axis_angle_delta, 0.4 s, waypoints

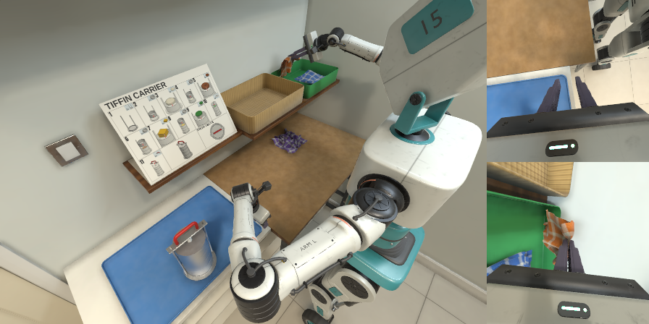R 757 -416 476, 87 0 -50, 50 0 87, 3. L 352 279 115, 0 -31 -95, -100 0 0, 39. Base. Camera 30 641 900, 54 -49 -69, -70 -71 -5

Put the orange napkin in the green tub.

right position: 1.3 -0.4 -2.0; rotation: -0.38 -0.91 0.15 0.1; gripper: 0.4
left position: 0.0 0.0 0.0
